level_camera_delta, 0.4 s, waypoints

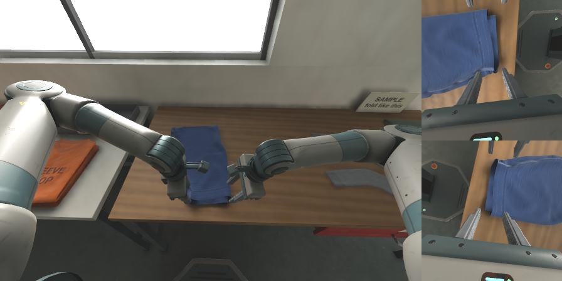R 78 551 267, -29 95 11, -6 -14 99, 58. L -88 549 263, 7 99 11, 11 10 -99, 52. Base. Head 2 46. Camera 1440, 0 72 69, 100 0 0

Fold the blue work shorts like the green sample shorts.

R482569506498503488500 L508570503500503502500 B500500500 E501500
